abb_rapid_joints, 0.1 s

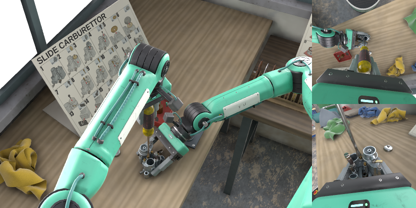R joints 66 52 -83 115 -91 24 -20, 560 -60 20, 29 84 -46, 94 -33 0, 75. L joints 107 10 -83 87 102 -99 -120, 558 -60 249, 8 -2 -100, 32 95 0, 31. Torso joints 504. Base. Camera 139 433 1053, 40 -51 -76, -79 -61 -1
T_ROB_R: MoveAbsJ [65.5,51.7,-82.9,114.6,-91.3,24.1,-19.8], vmax, fine, tool0;
T_ROB_R: g_MoveTo 75.0;
T_ROB_L: MoveAbsJ [107.2,9.9,-82.7,86.5,101.8,-98.5,-120.0], vmax, fine, tool0;
T_ROB_L: g_MoveTo 30.7;
Set_torso [503.8];
Set_base [0.0,0.0,0.0];

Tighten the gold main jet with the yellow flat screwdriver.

T_ROB_R: MoveAbsJ [65.5,51.7,-82.9,114.6,-91.3,24.1,-19.7], vmax, fine, tool0;
T_ROB_R: g_MoveTo 65.2;
T_ROB_L: MoveAbsJ [106.8,9.7,-81.6,86.0,101.9,-99.6,-126.9], vmax, fine, tool0;
T_ROB_L: g_MoveTo 0.0;
Set_base [-0.1,0.2,0.0];
